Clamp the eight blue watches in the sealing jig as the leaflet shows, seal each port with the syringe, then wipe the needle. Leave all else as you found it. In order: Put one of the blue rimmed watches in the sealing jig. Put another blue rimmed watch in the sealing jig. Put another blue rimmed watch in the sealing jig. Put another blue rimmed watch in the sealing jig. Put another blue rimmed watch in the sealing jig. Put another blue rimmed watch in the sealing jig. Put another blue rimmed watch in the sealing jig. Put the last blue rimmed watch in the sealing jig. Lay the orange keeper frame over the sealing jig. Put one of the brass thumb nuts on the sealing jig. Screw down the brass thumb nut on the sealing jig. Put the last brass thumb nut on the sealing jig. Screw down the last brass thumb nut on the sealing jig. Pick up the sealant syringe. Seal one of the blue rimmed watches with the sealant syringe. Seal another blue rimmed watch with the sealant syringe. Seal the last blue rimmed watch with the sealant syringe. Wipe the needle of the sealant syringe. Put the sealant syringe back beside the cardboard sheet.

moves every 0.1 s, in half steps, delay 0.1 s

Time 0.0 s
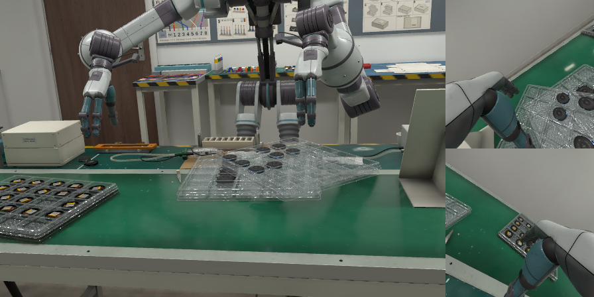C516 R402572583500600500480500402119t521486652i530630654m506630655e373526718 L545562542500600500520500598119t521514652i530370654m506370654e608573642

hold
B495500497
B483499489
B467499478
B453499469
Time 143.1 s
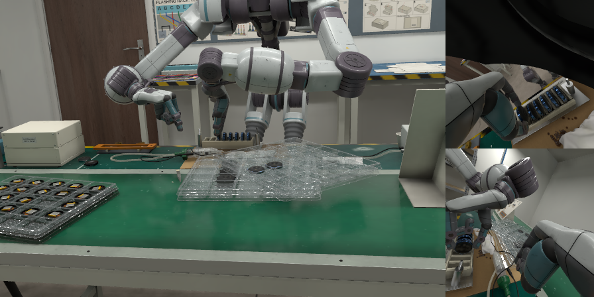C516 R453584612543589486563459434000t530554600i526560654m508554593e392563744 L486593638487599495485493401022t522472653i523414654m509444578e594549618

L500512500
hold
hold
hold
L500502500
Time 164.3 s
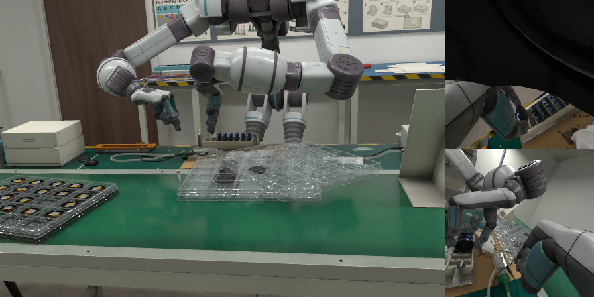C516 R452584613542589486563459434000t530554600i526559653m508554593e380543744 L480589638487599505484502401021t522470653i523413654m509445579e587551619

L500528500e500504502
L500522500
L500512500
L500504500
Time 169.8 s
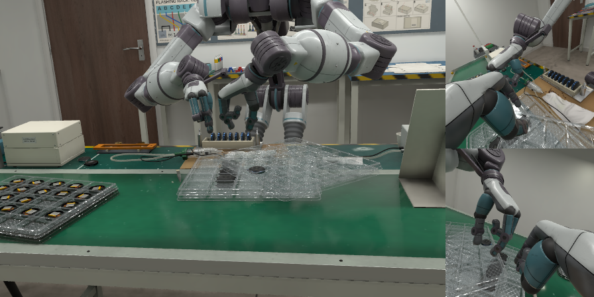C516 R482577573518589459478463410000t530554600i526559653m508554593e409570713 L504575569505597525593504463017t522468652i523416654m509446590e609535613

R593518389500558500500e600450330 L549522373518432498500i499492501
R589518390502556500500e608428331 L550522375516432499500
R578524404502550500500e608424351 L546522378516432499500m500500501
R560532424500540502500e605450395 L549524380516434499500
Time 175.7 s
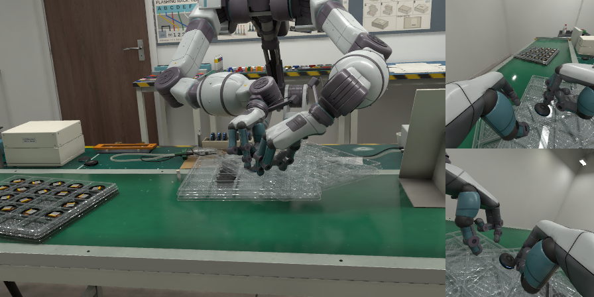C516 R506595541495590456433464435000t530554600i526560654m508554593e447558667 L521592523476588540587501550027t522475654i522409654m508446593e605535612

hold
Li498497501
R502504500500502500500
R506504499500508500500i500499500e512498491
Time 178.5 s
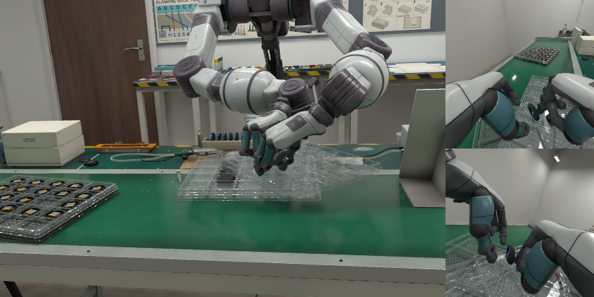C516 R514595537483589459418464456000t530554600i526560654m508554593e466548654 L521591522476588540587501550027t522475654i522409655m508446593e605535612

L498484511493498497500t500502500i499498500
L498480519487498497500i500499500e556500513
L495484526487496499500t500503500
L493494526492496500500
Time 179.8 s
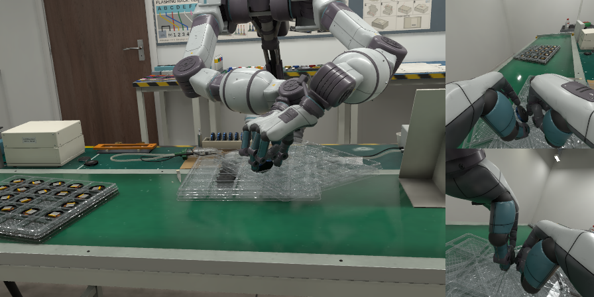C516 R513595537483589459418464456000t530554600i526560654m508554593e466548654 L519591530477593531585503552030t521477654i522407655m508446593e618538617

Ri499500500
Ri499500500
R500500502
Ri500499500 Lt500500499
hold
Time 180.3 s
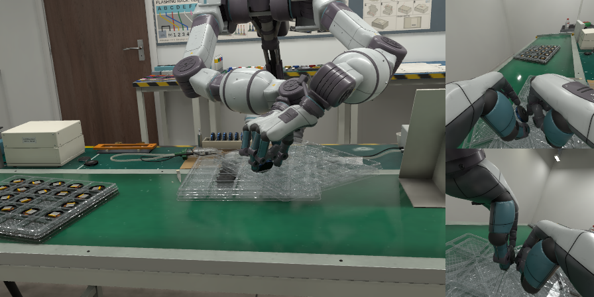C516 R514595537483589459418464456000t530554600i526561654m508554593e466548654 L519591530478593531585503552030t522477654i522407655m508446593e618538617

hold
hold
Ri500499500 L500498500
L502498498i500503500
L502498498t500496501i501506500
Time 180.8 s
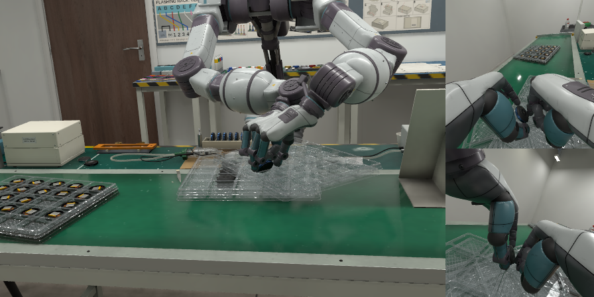C516 R514595537483589459418464456000t530555600i526560654m508554593e466548655 L518591530477592531585503552030t522477653i522407655m508446593e618538617

R500500500
Li501506500
Lt499495500i500506500
Ri500501500 Lt500495500i500501500
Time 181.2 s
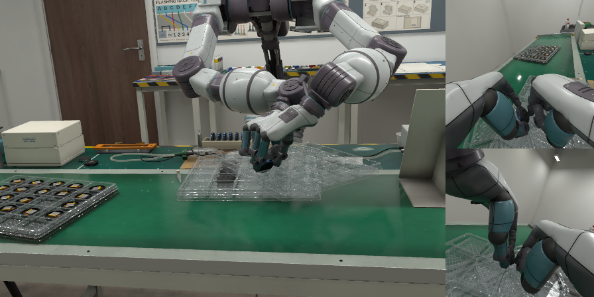C516 R514595537483589459418464456000t530554600i526560654m508554593e466548655 L519591529477592531585504552024t522473654i523413655m508446593e618538617

Ri500501500 Lt500497499i500503499
Ri500500501 Lt501493498i501508498m500500497
Ri500501500 Lt501489497i502513497m500501496
Ri499500500
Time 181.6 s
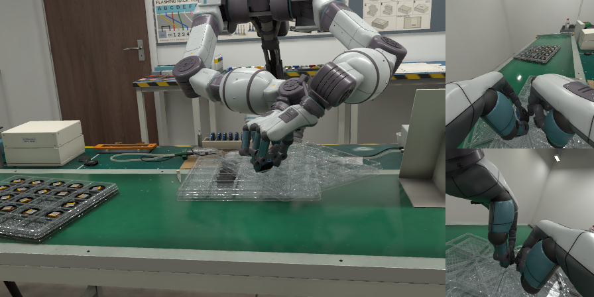C516 R514595537483589459418464456000t530554600i526559653m508554593e466548655 L519591529477592531585504552022t521472653i523414655m508446591e618538617

Ri500499500 Lt501488498m500500496
Lm500500496
Ri500499500 Lm500500496
Lm500500496
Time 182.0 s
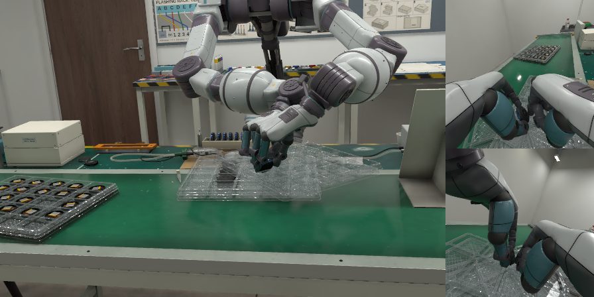C516 R513595537483589459418464456000t530555600i526560654m508554593e466548655 L519591529477593531585504552021t522471653i523414655m508446586e618538617

hold
Lt501489498m500500496
R499498504e495492495
R495492507e487486495 Lm500499497
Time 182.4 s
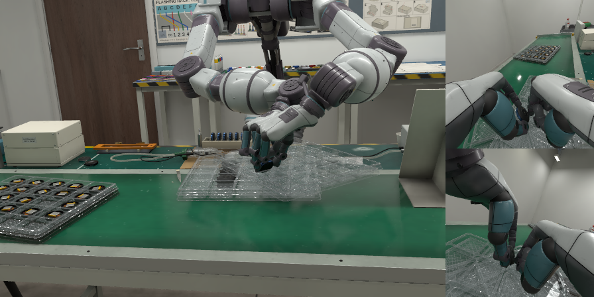C516 R514595537483589459418464456000t530554600i526560654m508554593e466548655 L519591529477592531585504552021t522471653i523414655m508446582e618538617

R491478514e475486497 L500498500
R486464523e464490501 L500494500
R478444533502494502500e440488508 L502486498m500499499
R468430541500484502500 L505474495
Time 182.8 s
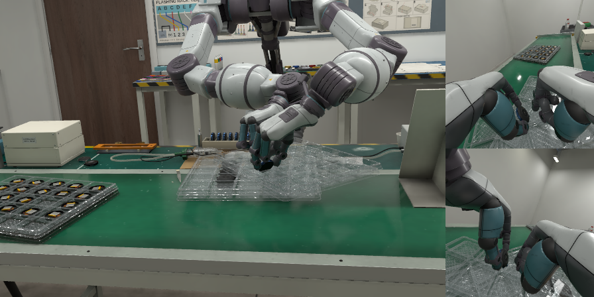C516 R512590540483589458418464456000t530554600i526560654m508554593e461546654 L519590529477592531585504552021t522471653i523414655m508445580e618538616

R451440557500466502500e379516556 L507462492500502500500
R435462573500450502500e357554597 L505452495
R423476583500440502500e348570632 L496452509498510500500
R419480584498434502500e351562649 L488458531494524499500
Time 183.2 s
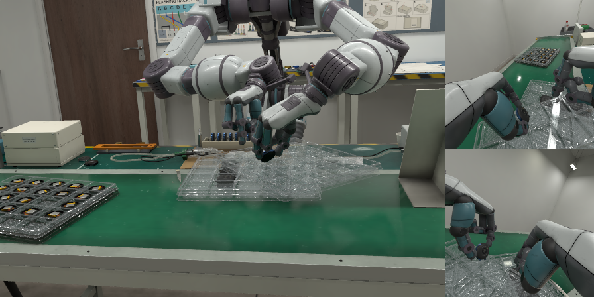C516 R502579553493589456434463435000t530554600i526560654m508554593e438549665 L520582528478593531586504551021t522471653i523414655m508444579e619535615

R420482586496430503500e360546662 L480466549490534500500
R417490591496426503500e366530673 L468478572487548499500
R414492596496422501500e375506675 L458490594485560499500
R415500593498426500500e391486662 L454496602484564499500
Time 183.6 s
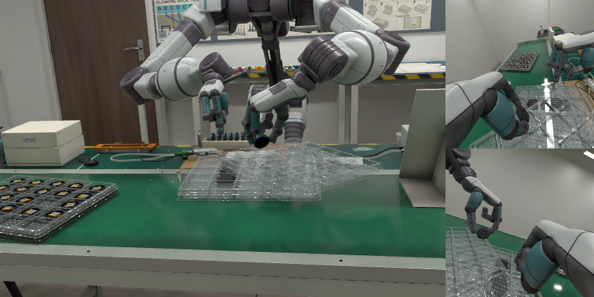C516 R486576571512589457474461412000t530554600i526560654m508554593e410559696 L515576540487595528597507525021t522471653i523414655m508444579e620533615

R422508586498434498500e408468638 L459496596485560499500
R431514580498440498500e410432607 L463498589487556499500
R442512563498452498500 L470500572492546500500
R452508547500464498500 L476498554494536499500
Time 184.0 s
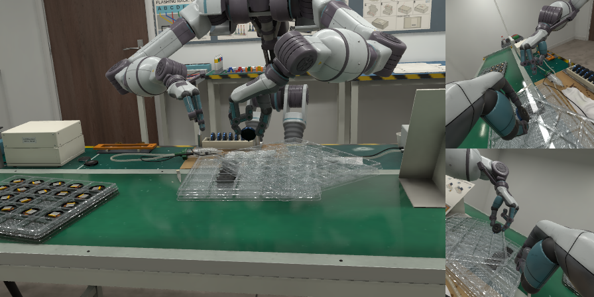C516 R472578589529589465516459410000t530554600i526560654m508554593e389552724 L508575559497598519598507483021t522471653i523414655m508444579e617534615

R463512538502470498500 L481500545496530499500
R465510538500470500500 L482500542494528499500
R465510538500472500500e467432519 L482498542494526499500
R463510536502472500500e481464524 L482496542494526499500
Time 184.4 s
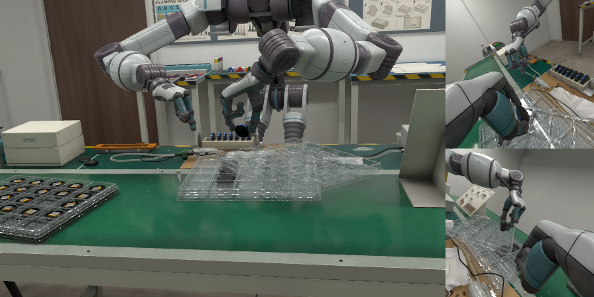C516 R464580598535589471535459416000t530554600i526560654m508554593e378535732 L504575568501599514592505462021t522471653i523414655m508444579e614535614

R461512541502470500500e494500532 L478498552494530501500
R460512543500468500500e503526536 L474500563492536502500
R458512545500466500500e510540537 L471500569492540502500e481500496
R460510543500466500500e512540528 L469500578491544504500e476502495
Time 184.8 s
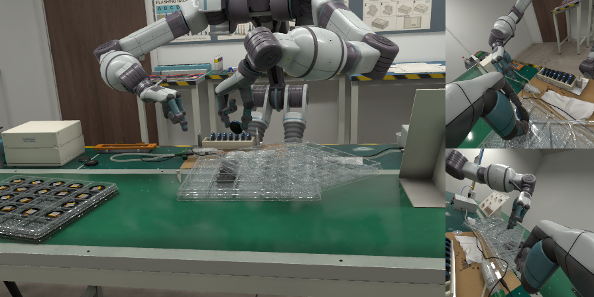C516 R457582607540589479552459425000t530554600i526560654m508554593e376532738 L499575579502600508581503442021t522471653i523414655m508444579e611536614

R470508533500474500500e510526516 L463504596491554508500e471510500
R484506520500484500500 L457512615492562512500e462522502
L452512622493564514500e456524503
L452514624495564513500e452526504
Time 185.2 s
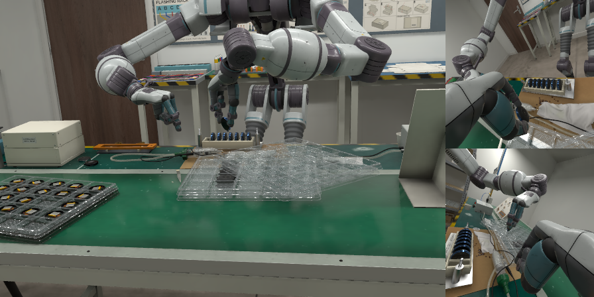C516 R452584613542589485563459434000t530554600i526560654m508554593e377538743 L491576600497600501552502415021t522471653i523414655m508444579e606538613

L450512625495564515500e444524506
L452514624495564515500e440524506
L455514618495562513500
L460520604494556511500
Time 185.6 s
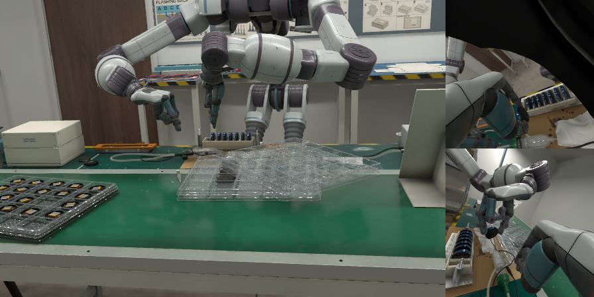C516 R452584613542589485563459434000t530554600i526560654m508554593e377538743 L481579625486599499508501400021t522471653i523414655m508444579e595543614

L471526576496540509500
L483534544499522506500
L494530520500510502500t502489498
L499520504
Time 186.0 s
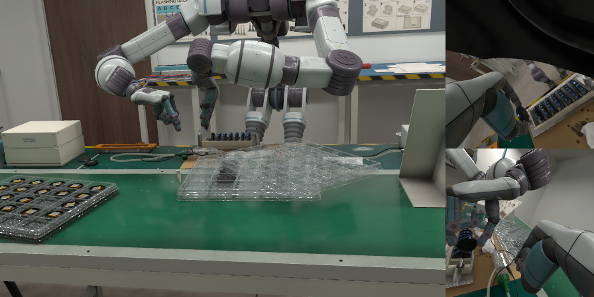C516 R452584613542589485563459434000t530554600i526560654m508554593e377538743 L475584639480598501483498401021t522471653i523414655m508444579e586547616

L500508500
hold
L500500500
hold
L502502498502500500500
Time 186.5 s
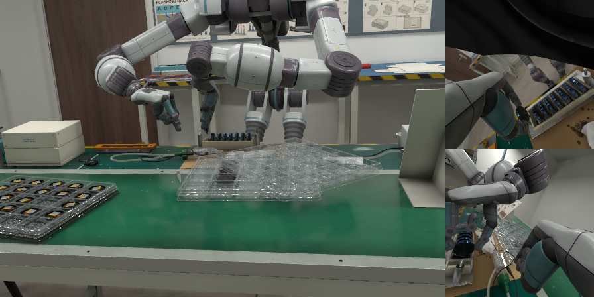C516 R452584613542589485563459434000t530554600i526560654m508554593e377538743 L475586640481598501482498402022t522471653i523415655m508444579e585548617

L502508498504500501500
L502516498508500500500
L502526500508502500500
L500532500506502501500
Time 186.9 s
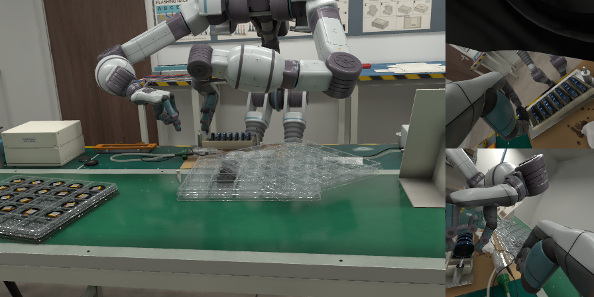C516 R452584613542589485563459434000t530554600i526560654m508554593e377538743 L476588639480598504482501402022t522471653i523415655m508444579e585550618

L500530500
L500524500
L500516500
L500510500
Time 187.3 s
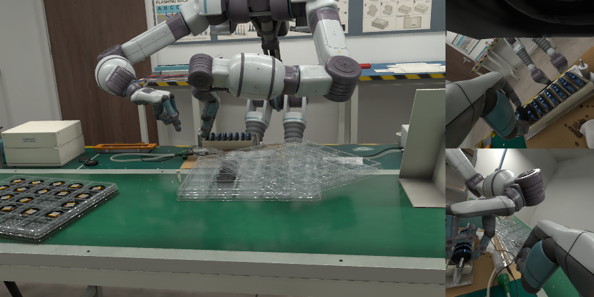C516 R452584613542589485563459434000t530554600i526560654m508554593e377538743 L476594640480598507481504402022t522471653i523415655m508444579e586553620

L500504500
hold
hold
hold
L500502500
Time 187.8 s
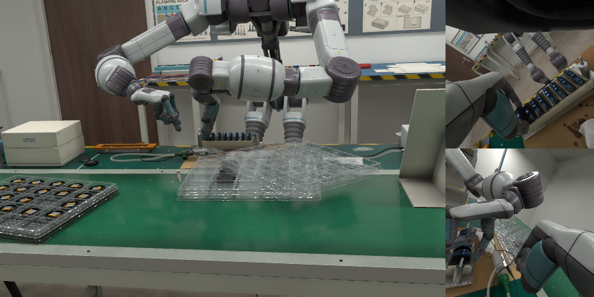C516 R452584613542589485563459434000t530554600i526560654m508554593e377538743 L476595640480598507481503402022t522471653i523415655m508444579e586553620

L500504500
L500508500
L500508498
L500508498e502498498
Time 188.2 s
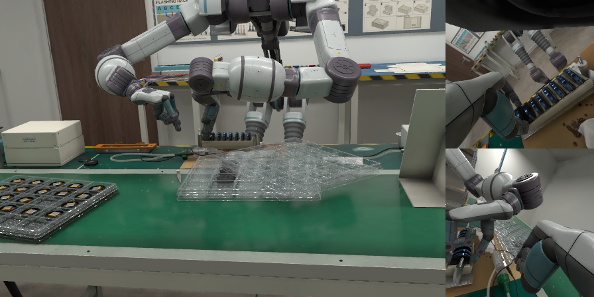C516 R452584613542589485563459434000t530554600i526560654m508554593e377538743 L476596640480598507481503402022t522471653i523415655m508444579e586553620

L500506500e502496498
L500506500
hold
hold
L500500500
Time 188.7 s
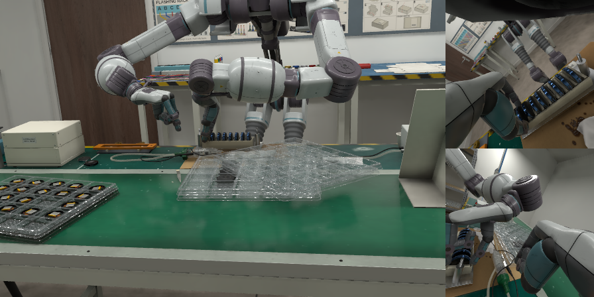C516 R452584613542589485563459434000t530554600i526560654m508554593e377538743 L475597639480598507482503402022t522471653i523415655m508444579e586553620

hold
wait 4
Lt500494499i500507499
Lt500499500i500501500
Lt500501500i500499500
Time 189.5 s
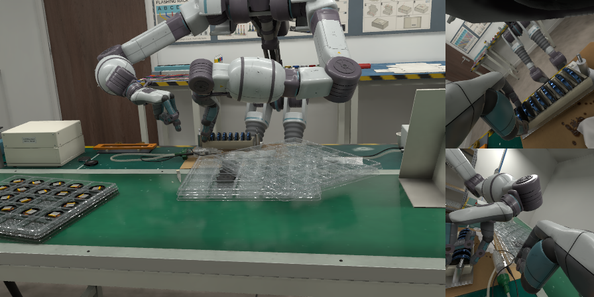C516 R452584613542589485563459434000t530554600i526560654m508554593e377538743 L475597639480598507481503402022t522471653i523414655m508444579e586553620

hold
Lt500501500i500499500
Lt500501500
Lt501505500i500496500
Li500496500
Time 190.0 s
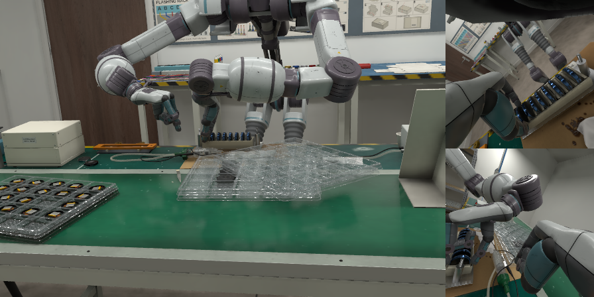C516 R452584613542589485563459434000t530554600i526560654m508554593e377538743 L475597639480598507481503402025t522473653i523412655m508444579e586553620

Lt501505500
Lt500501500m500501503
Lt499499500i499499500m500500507
Lm500500507
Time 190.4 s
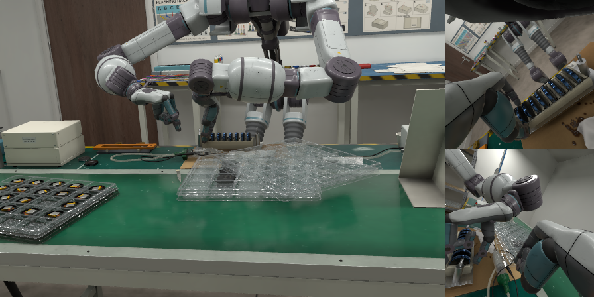C516 R452584613542589485563459434000t530554600i526560654m508554593e377538743 L475597639480598507481503402031t523478653i523408655m508445581e586553620

Lt499499500m500500508
Lm500500506
Lm500501505
Rt500501502i500503501 Lm500500503
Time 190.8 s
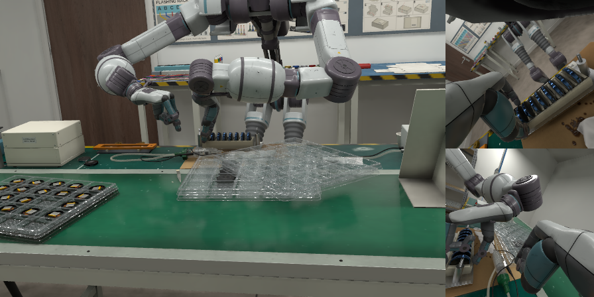C516 R452584613542589485563459434000t530554600i526560654m508554593e377538743 L475597639480598507481503402030t522477653i522408655m508445590e586553620

Rt499500515i499517504m500501510 Lm500500502
Rt496482543i498541505m499509535
Rt493449551i502556501m499541556
Rt493435534i506546498m501566547 L502500500
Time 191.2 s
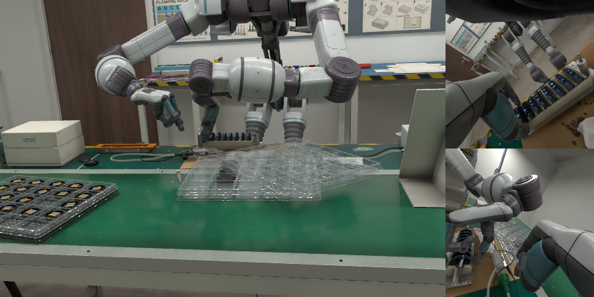C516 R452584613542589485563459434003t527548630i524586659m507557618e377538743 L475597639480598507481503402030t522477653i522408655m508446592e586553620

Rt496450510m502559524
Ri507516496m502537505
Rt500492498m501517500
hold
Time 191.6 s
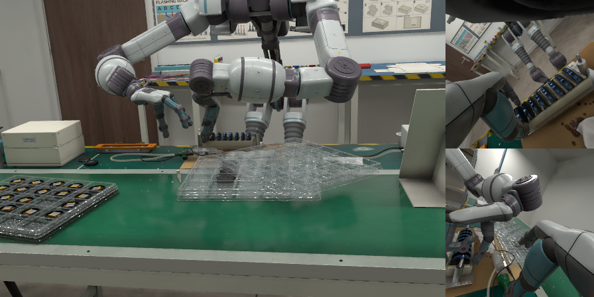C516 R452584613542589485563459434114t522489652i532623656m509625655e377538743 L476597639480598507481503402030t522477653i522408655m509446592e586553620

hold
Ri500503499
hold
Rt500502501i499500500m500497500
R491498506500504502500i500499500m500498500 L500496500
R479496517503510504500t500503501m500499500 L500488500
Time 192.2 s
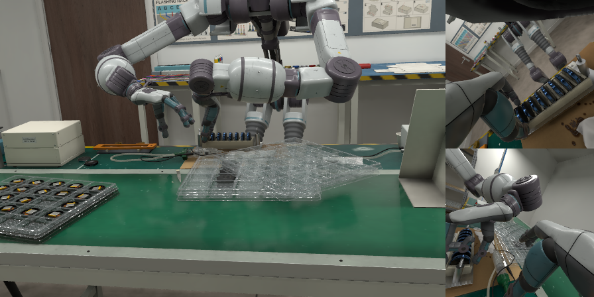C516 R452584613542589485563459434119t522487652i533628654m509629654e377538743 L476597639480598507481503402030t522477653i522408655m509446592e586553620

R457492538507520507500t500506501i500497500m500498500 L500468500
R432488557512530510500i500498499m500495500 L502444500500498500500
R416484568513536512500t499505500i501497499m500491500 L519428494502488500500
R413486573513538514500t499505500i501494499m500490500 L543426483502472498500
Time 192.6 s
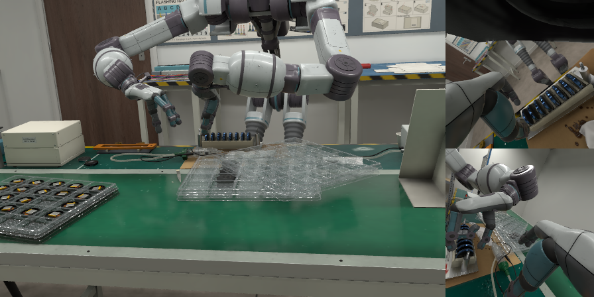C516 R440582621535593485553467422109t522494653i533621656m509625654e373529753 L476589639480598507483503402030t522477653i522408655m509446592e586551619

R413486573515538513500t500507500i500492499m500489500 L577436466501452496500e609476496
R415484573515540513500t500509500i500491499m500495500 L606448451503436495500e653474509
R415486571515540515500t500510500i500490500m500495500 L625456443504424497500
R416488568515538515500t500511500i500495500m500495500 L629458443504420497500
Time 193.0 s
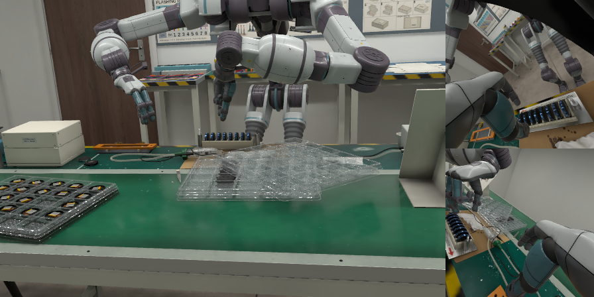C516 R421579637521597486531480407089t522503653i534611654m509614654e369510772 L493576631482598500520504402030t522477653i522407655m509446592e606546618

R424500559515536513500t500510500i500495500m500491500 L627458445503420495500
R438516544515534511500t500503500i500496500m500495500 L625460443505422495500e670444561
R454534524513532512500t500502500i500495500m500495500 L625460441503422495500
R469546508513528512500t500499500i500499500m500499500 L625460441503420495500
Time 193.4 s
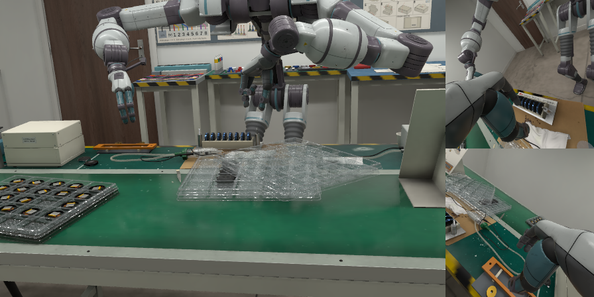C516 R406580648510599492507491401073t521512653i534604655m509606654e369497784 L520568619487599493570504429030t522477653i522407655m509446592e643538628

R480554500510526510500t500508500i500497500m500496500 L625466441504418497500
R481552498510526510500t500500499i500499500m500498500 L625474441504414499500
R482544500508522509500t500502500i500498500 L627484441506410501500e624394603
R488534500506516507500t500498500i500500499m500498500 L627490441507406503500e607384604
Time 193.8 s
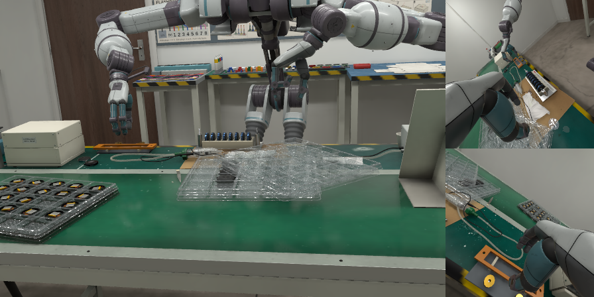C516 R401590649503600498489498401067t521515653i534602655m509603654e369501782 L546561607495599490598503483030t522477653i522407655m509446592e673521646

R494522499505508505500i500501500 L627496441507404503500e588380600
Ri500501500m500499500 L625498441505404503500
L625498441505406503500
R500502500 L623498442505406503500
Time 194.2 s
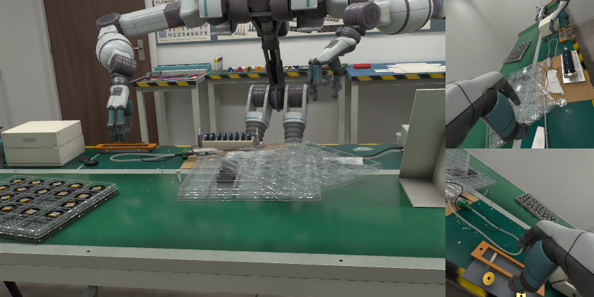C516 R400594649500600500483500401067t521514653i534602654m509602655e369505780 L572560594499600494587504550030t522477653i522407655m509446592e692498666

L621498442505406503500
R500500500 L619500443504408501500
L604500448504420501500
L578500461502442500500
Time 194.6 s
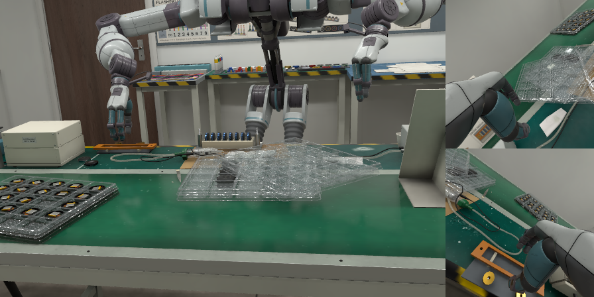C516 R400594649500600500484500401067t521514653i534602654m509602655e369505780 L597559583499600499538502593030t522477653i522407655m509446592e697483677

L546502476502464498500
hold
hold
L500502500
